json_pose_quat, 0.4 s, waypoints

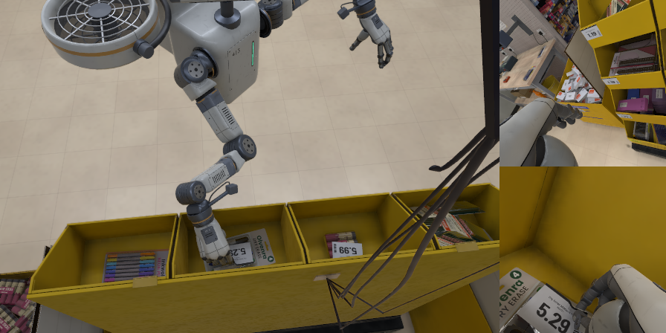R 461 -471 302, 23 7 -97, 85 -49 17, 0, tips 17 46 120, 18 57 122, 6 43 69, -10 40 62, -21 40 56. L 384 308 450, 0 0 -100, -100 1 0, 96, tips 15 12 123, 21 -106 124, 4 -106 125, -13 -107 122, -28 -104 102. Camera 708 -672 1323, -33 39 -86, 75 66 1
{"right": {"position": [0.461, -0.471, 0.302], "rotation": [0.028, 0.856, 0.503, 0.118], "gripper": 0.000, "thumb": [0.017, 0.046, 0.120], "index": [0.018, 0.057, 0.122], "middle": [0.006, 0.043, 0.069], "ring": [-0.010, 0.040, 0.062], "little": [-0.021, 0.040, 0.056]}, "left": {"position": [0.384, 0.308, 0.450], "rotation": [0.001, 0.705, -0.709, 0.000], "gripper": 0.096, "thumb": [0.015, 0.012, 0.123], "index": [0.021, -0.106, 0.124], "middle": [0.004, -0.106, 0.125], "ring": [-0.013, -0.107, 0.122], "little": [-0.028, -0.104, 0.102]}}

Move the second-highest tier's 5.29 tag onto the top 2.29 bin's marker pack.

{"right": {"position": [0.461, -0.471, 0.293], "rotation": [0.026, 0.855, 0.504, 0.117], "thumb": [0.015, 0.041, 0.122], "index": [0.016, 0.062, 0.124], "middle": [0.006, 0.043, 0.064], "ring": [-0.010, 0.041, 0.058], "little": [-0.021, 0.041, 0.053]}, "left": {"position": [0.384, 0.307, 0.450]}}
